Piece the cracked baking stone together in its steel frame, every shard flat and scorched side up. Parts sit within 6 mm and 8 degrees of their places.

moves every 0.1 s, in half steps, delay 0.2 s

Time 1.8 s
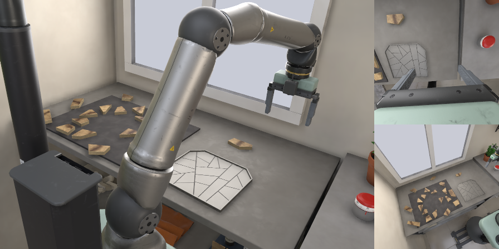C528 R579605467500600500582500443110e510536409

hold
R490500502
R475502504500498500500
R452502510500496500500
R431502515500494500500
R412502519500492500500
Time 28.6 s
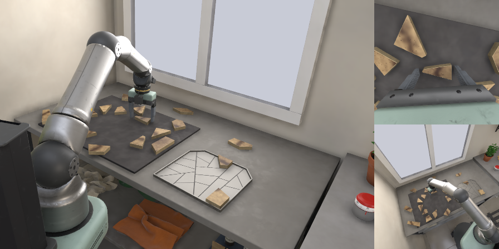C528 R461669576500600500595500468089e442570498

R500500500500500500460
R500500500501500499490
R500492500501500499490
R500476500500500500490
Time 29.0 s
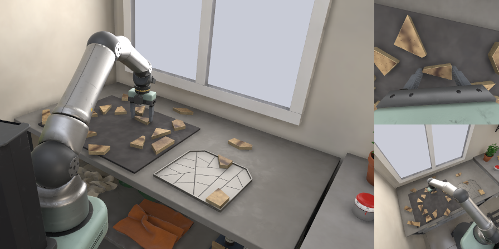C528 R461669576500600500595500468074e442570498

R510460493500504500500
R525448476500512500500
R546454456499522501500
R565468438499532501500
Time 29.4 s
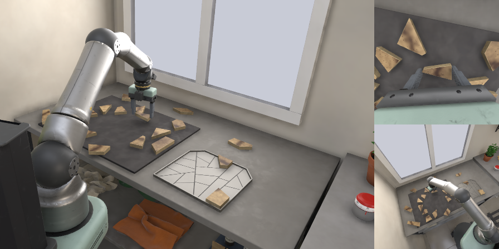C528 R463662575500600500594500465074e441567496

R576484429500536500500
R578492425500538500500
R579498423500538500500
R579500423500538500500
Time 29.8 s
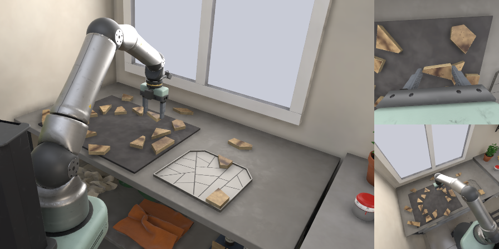C528 R477656561500600500583500444074e445558488

R581500425499538499500
R579500426497540500500
R579498426500540500500
R579498423500538500500
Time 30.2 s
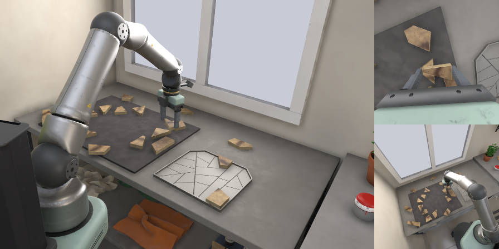C528 R494656545500600500563500422074e450553480

R579500423500538500500
R579500426500538500500
R579500426499538499500
R578502425499538499500
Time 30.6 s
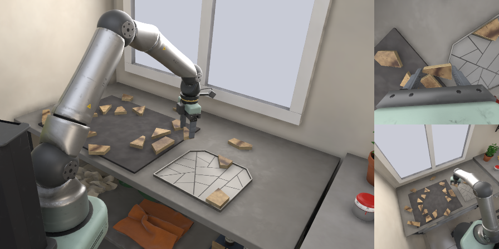C528 R512656528500600500537500407074e456551474

R575506428500536500500
R570510434500532500500
R556520448500528500500
R541528462499520499500
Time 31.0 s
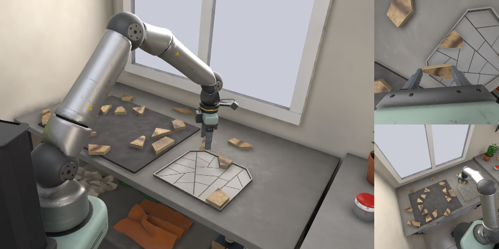C528 R529657512500600500509500400074e463551471

R525530476500512500500
R510526493500504500500
R501518499
hold
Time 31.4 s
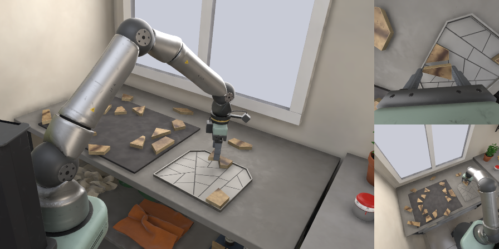C528 R536663504500600500496500400074e469554470

hold
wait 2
R500502500
R500506500500502500500
R500512500
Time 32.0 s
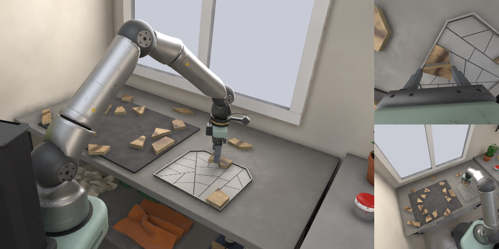C528 R536665504500600500496500400074e469555471

R500516500
R500518500
R500516500
R501510501
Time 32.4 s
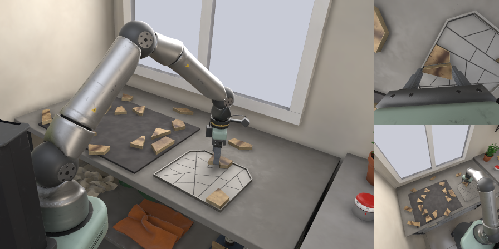C528 R536667504500600500496500400074e470556472

R504506501
R503504500
R500502500
hold
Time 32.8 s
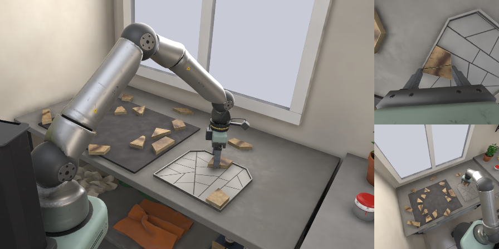C528 R537670505500600500496500400074e471558472

hold
R500500500500500500510
R500500500500500500506
hold
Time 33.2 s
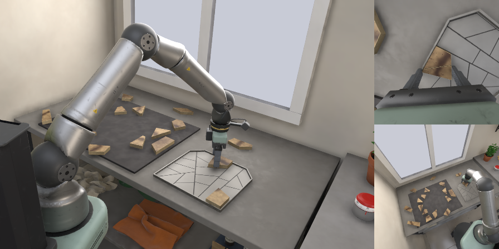C528 R537670505500600500495500400077e471558472

hold
R500492500
R500478500
R496460507500504500500
R489442520500510500500
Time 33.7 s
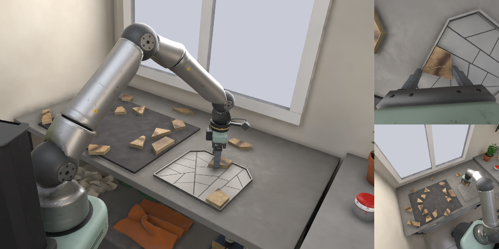C528 R537669505500600500495500400080e471557472

R476440541500522500500
R463448564500536500500
R454466583500546500500
R450482590500552500500
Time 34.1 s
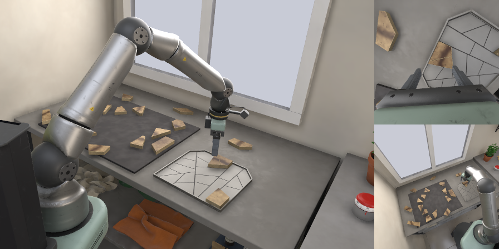C528 R534658509500600500487500401080e466553472

R448494591500552500500
R448498591500552500500
R448500591500554500500
R447500593500554500500
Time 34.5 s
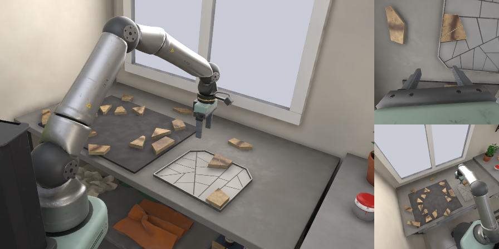C528 R524653528500600500451500413080e457556480

R448502591500552500500
R450504590500552500500
R451508585501550501500
R455510578503544500500
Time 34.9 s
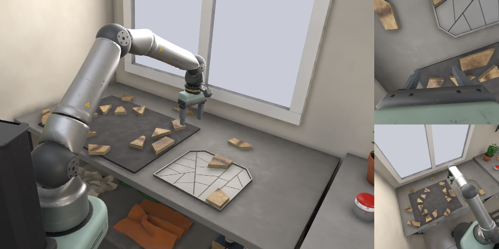C528 R512653548500600499421500439080e450564491

R464518562501536499500
R475526545500526500500
R487528526500516500500
R496524510
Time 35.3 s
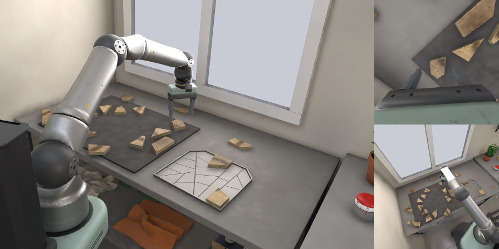C528 R502655565500600500405500469080e446573499

R499516501
hold
hold
R500500500
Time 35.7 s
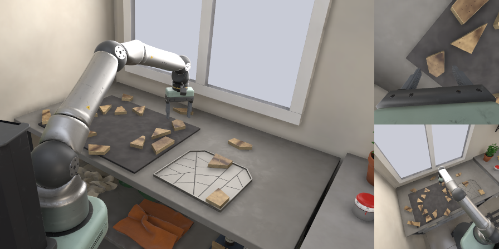C528 R501661569500600500403500476080e445578501

hold
R500506500500500500483
R500516500
R503524500
R503530500
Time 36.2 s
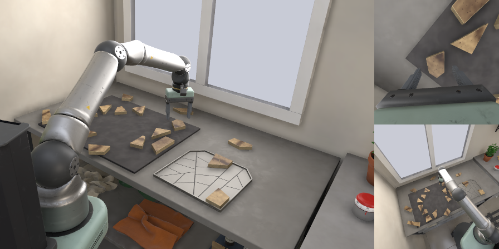C528 R501661569500600500403500476074e445578501

R500528500
R500520500
R500512500
hold
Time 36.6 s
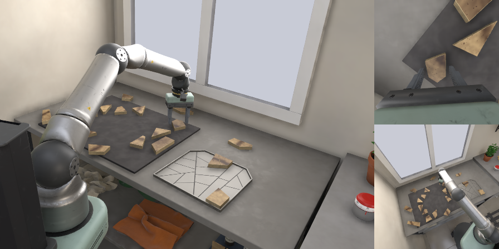C528 R501666569500600500403500476063e446580503

hold
hold
R500498500500500500460
R500500500500500500460
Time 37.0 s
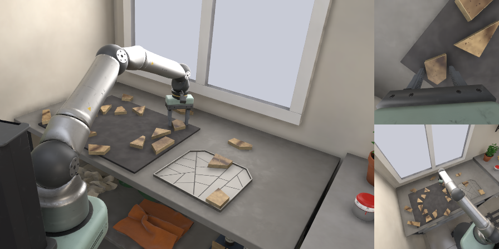C528 R501669569500600500403500476063e446581503

R500500500500500500460
R500500500500500500490
R500492500500500500490
R500478500500500500490
R505462491500496500500
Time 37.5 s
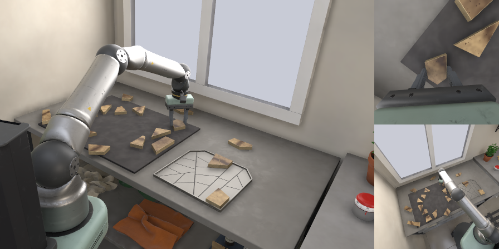C528 R501669569500600500403500476050e446581503

R512452475500492500500
R524454451500486500500
R535466426500478500500
R542480413500472500500
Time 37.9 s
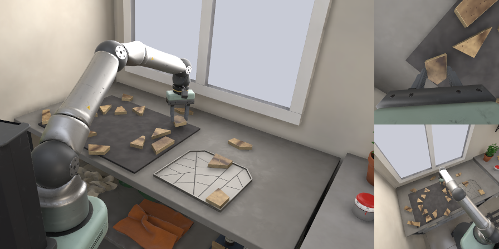C528 R502661566500600500404500473050e446576500

R543490409499470501500
R543496406499470501500
R544498408500470500500
R544500408500472500500
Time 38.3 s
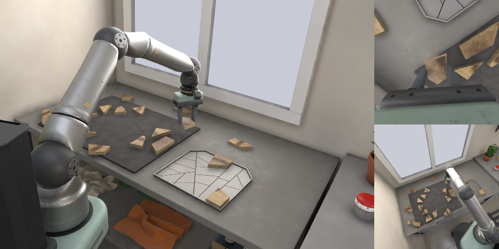C528 R511656549500600500411500454050e448564492

R544502408500472500500
R542506413500472500500
R537512422497476500500
R529520439497482500500
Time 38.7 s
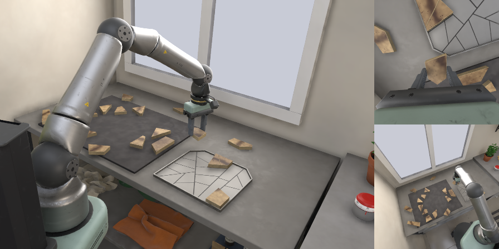C528 R520657528500600501423500436050e454556482

R518528460500486500500
R510528477500492500500
R505524491
R501516499
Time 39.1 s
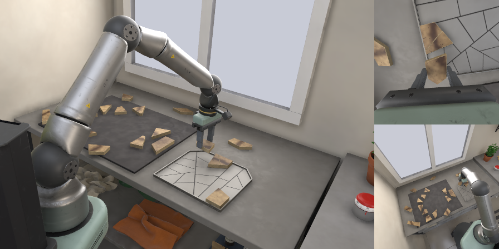C528 R527661514500600500434500425050e459555477

hold
hold
hold
R500502500500498500500
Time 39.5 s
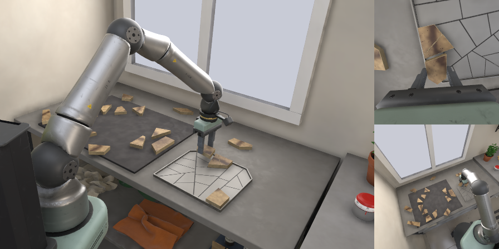C528 R527665513500600500435500424050e461556478

R501506499
R501512499500498500500
R500514500
R500516500
R500514500
